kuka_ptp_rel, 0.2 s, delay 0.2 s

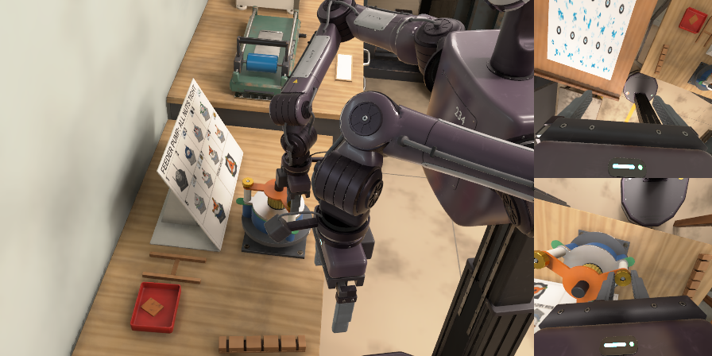R joints 70 62 -99 117 -69 -21 138, 350 -247 181, 0 0 -100, -6 100 0, 28. L joints 162 48 -143 112 -84 41 135, 415 298 541, 0 0 -100, 0 -100 0, 110. Torso joints 920. Base. Camera 611 836 1245, -13 -74 -66, -99 14 4

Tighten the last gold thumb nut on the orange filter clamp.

R: PTP_REL {A1 0.00, A2 0.00, A3 0.00, A4 -0.01, A5 0.01, A6 0.02, A7 -0.09}
R: GRIP(42.7)
